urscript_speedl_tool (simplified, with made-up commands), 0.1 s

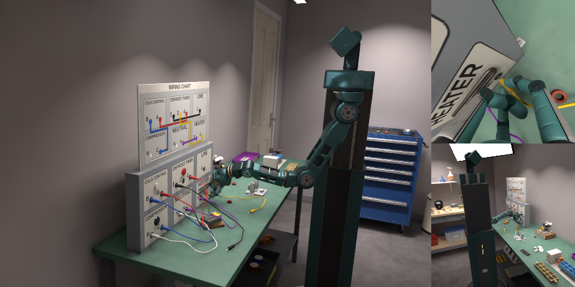R -8 598 1576, -49 82 28, 81 55 -19, 19, tips 0 29 106, 10 6 149, -11 6 151. Base. Camera 1504, 1 21 98, 100 -3 0

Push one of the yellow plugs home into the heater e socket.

speedl(in_tool([0.000, 0.000, 0.000, 0.00, 0.00, 0.00]), a=5)
rq_move(229)
set_thumb([0.000, 0.000, 0.000])
set_index([0.000, 0.000, 0.000])
set_middle([0.000, 0.000, 0.000])
set_base([0.000, 0.000, 0.00])
